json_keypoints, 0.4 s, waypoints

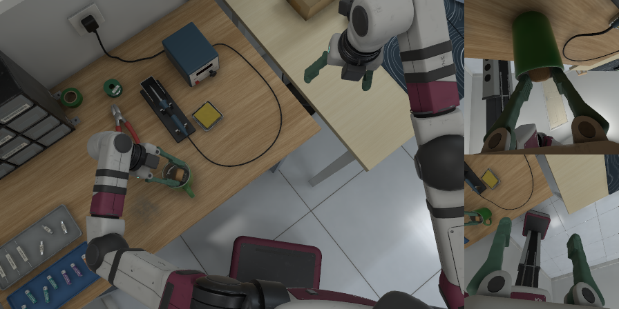R 526 43 413, 0 0 -100, 0 -100 0, 100. L 340 383 106, -7 -70 -71, 99 -10 0, 38. Camera 185 207 1089, 23 3 -97, 14 -99 0
{"right": {"points": [525.7, 43.6, 532.6, 525.6, 103.5, 412.6, 525.7, -16.5, 412.7]}, "left": {"points": [348.3, 467.5, 191.5, 368.5, 380.4, 106.4, 311.0, 386.3, 106.4]}}

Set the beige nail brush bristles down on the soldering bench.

{"right": {"points": [525.8, 43.5, 532.6, 525.7, 103.4, 412.6, 525.8, -16.6, 412.6]}, "left": {"points": [348.8, 466.9, 200.1, 369.0, 379.8, 115.1, 311.4, 385.7, 115.0]}}
